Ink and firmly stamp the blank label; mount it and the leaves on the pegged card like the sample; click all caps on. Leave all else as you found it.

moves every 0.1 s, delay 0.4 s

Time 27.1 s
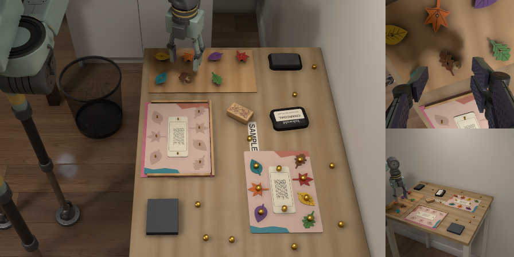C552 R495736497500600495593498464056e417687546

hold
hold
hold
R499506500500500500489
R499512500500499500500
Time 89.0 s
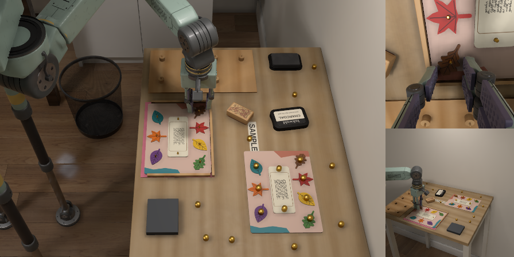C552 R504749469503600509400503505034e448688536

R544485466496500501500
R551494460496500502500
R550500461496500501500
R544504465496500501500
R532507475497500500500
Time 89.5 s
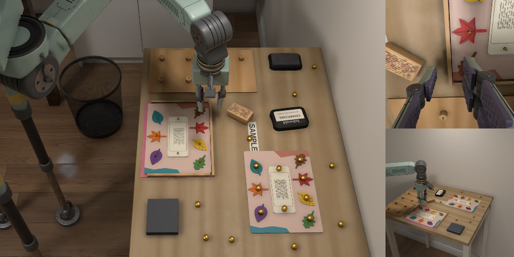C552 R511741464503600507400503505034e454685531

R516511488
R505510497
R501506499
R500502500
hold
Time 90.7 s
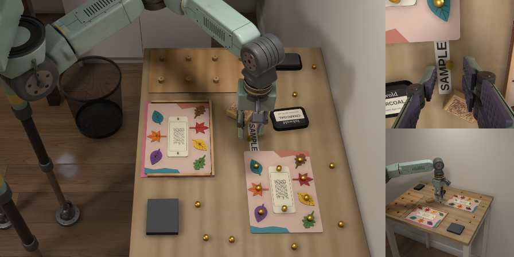C552 R535743444500600500400500505034e475689512

hold
hold
hold
hold
hold
hold
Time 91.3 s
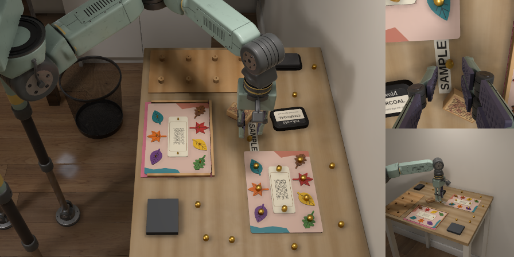C552 R535743445500600500400500505028e475689512

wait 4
R500506499
R500513499
R500515499
R500513499
R500509500
R500506500
hold
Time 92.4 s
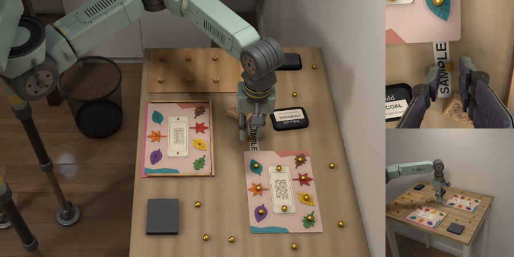C552 R535747445500600500400500505024e476690512

R500501500
hold
hold
R500500500500500500476
hold
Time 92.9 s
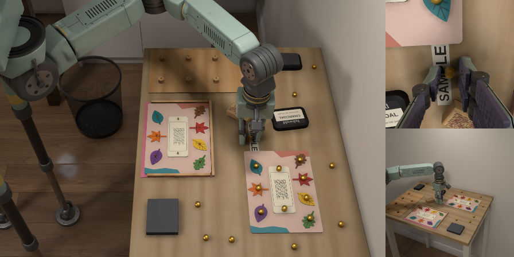C552 R535750444500600500400500505024e476692512

hold
hold
hold
hold
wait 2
R500495500
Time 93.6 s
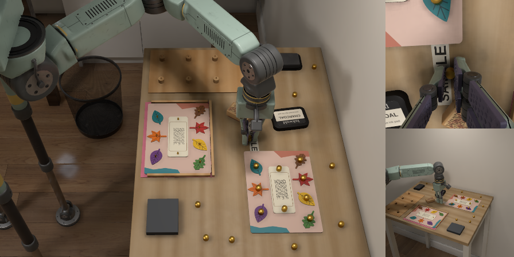C552 R535750444500600500400500505010e476692512

R498488500
R489477500
R474467500
R458468501
R445482502
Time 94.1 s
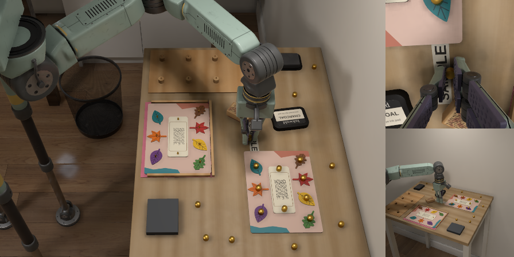C552 R535749444500600500400500505010e476692512

R437494502
R434499501
R434501501
R434501501
R441503501
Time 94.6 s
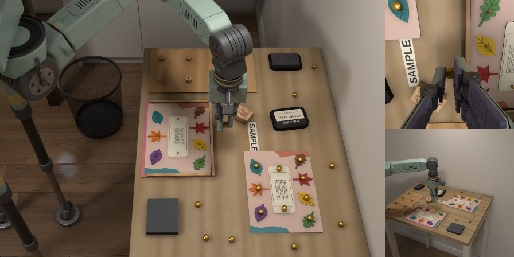C552 R516737445501600500400501505010e468684519

R451507501
R468511500
R484513500
R495510500
R499505500
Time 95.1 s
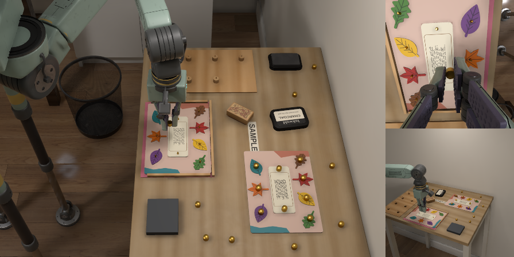C552 R484737446501600500400501505010e454681530

hold
hold
R500506500
R501512500
R500514499
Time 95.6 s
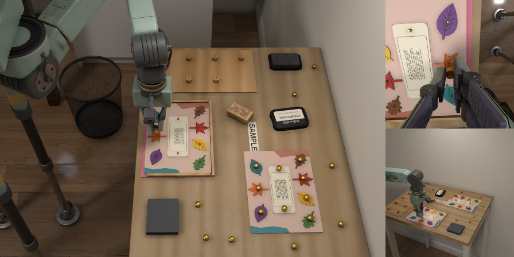C552 R477742446500600500400500505010e451683532

R500512499
R500509500
R500506501
R500505500
R500506500
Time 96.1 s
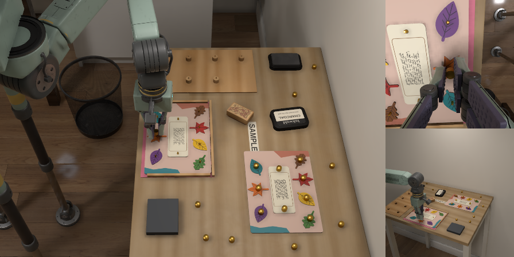C552 R477746446500600500400500505010e452684532

R500508500
R500509500
hold
hold
R500503500
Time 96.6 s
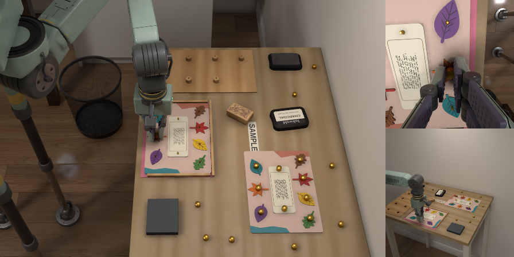C552 R477748446500600500400500505010e453685532

R500500500
hold
R500499500
hold
hold
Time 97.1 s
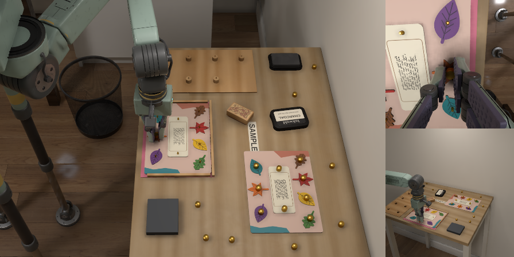C552 R477749446500600500400500505010e453686532

R500500500500500500514
hold
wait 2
R500499500
R500492499
R502484496
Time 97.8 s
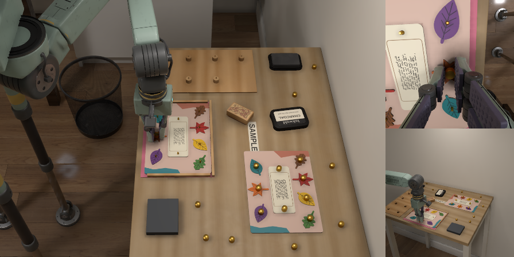C552 R477749446500600500400500505013e453686532

R508478486
R514476474
R521484460
R526494450
R529500445
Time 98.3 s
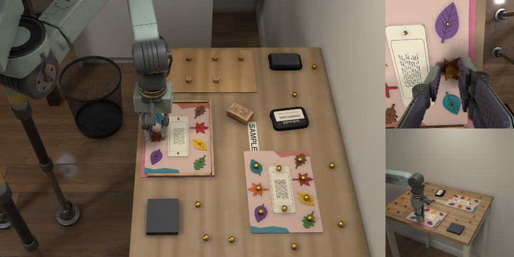C552 R478745445500600500400500505024e453684532

R530500445
R529500445
R529501446
R524505455
R517509468
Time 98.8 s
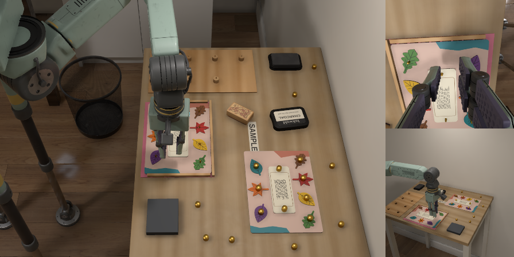C552 R489739424500600501400500505024e471677512

R510512482
R504512494
hold
hold
R500500500
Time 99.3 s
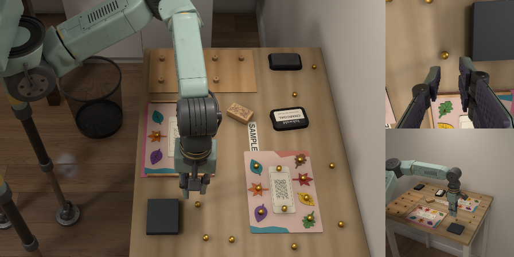C552 R502740399499600501400499505024e485678487

hold
R500502500
R500507501
R501513501
R501514500
